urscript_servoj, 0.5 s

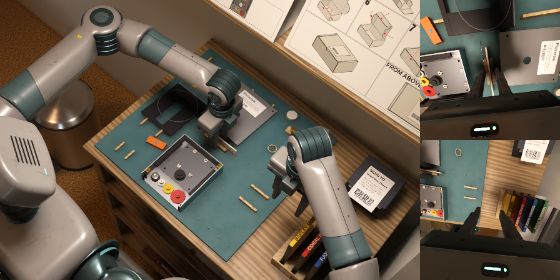R joints 104 60 -84 118 105 -103 59, 499 -331 185, 0 0 -100, 1 -100 0, 56. L joints 90 10 -93 92 -91 87 -9, 588 -43 24, 1 1 -100, 100 0 1, 30. Torso joints 568. Base. Camera -27 -510 1331, 40 32 -86, 67 -74 3
servoj([1.8134, 1.0527, -1.4639, 2.0590, 1.8301, -1.7891, 1.0338]) # right
rq_move(143) # right
servoj([1.5760, 0.1810, -1.6266, 1.5971, -1.5819, 1.5184, -0.1557]) # left
rq_move(196) # left
set_torso([0.568])
set_base([0.000, 0.000, 0.0000])

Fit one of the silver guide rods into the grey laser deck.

servoj([1.8139, 1.0517, -1.4639, 2.0589, 1.8304, -1.7894, 1.0347]) # right
servoj([1.6351, 0.3075, -1.5790, 1.7140, -1.5154, 1.5684, -0.1464]) # left
